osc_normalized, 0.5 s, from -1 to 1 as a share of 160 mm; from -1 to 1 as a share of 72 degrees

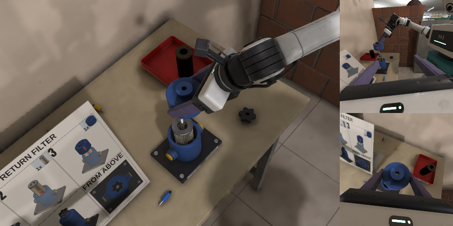R 585 -159 1080, 63 8 -77, 13 -99 0, 88. L 445 182 1128, -7 -98 -20, -99 5 11, 128. Camera 305 171 1695, 38 -38 -84, -81 -57 -12

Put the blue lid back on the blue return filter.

[-0.004, 0.155, -0.361, -0.005, 0.001, 0.049, -0.21, 0.000, 0.000, 0.000, 0.000, 0.000, 0.000, -1.00]
